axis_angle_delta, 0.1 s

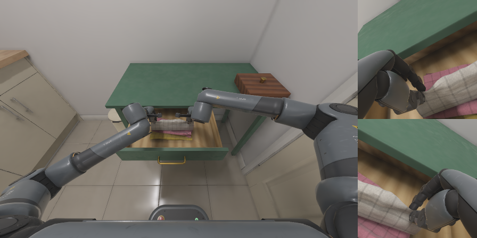R 565 -57 768, 6 14 -99, 99 -12 4, 0, tips 17 40 123, 24 54 124, 6 45 64, -14 43 57. L 568 140 767, 7 -14 -99, -99 -12 -5, 0, tips 16 -40 123, 24 -54 124, 6 -45 63, -14 -43 56. Base. Head 0 49. Camera 129 0 1284, 66 0 -75, 0 -100 0

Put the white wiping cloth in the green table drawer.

right position: -0.7 0.0 -0.7; rotation: 0.00 -1.00 0.00 0.5; thumb: 0.1 0.5 -0.1; index: 0.0 -0.5 -0.2; middle: 0.0 0.0 0.0; ring: 0.0 0.0 0.0
left position: -0.7 0.0 -0.7; rotation: 0.00 -1.00 0.00 0.5; thumb: 0.3 -1.1 -0.4; index: -0.1 1.1 -0.5; middle: 0.0 0.0 0.0; ring: 0.0 0.0 0.0
base: 0.0 0.0 0.0
head: -0.1 0.0
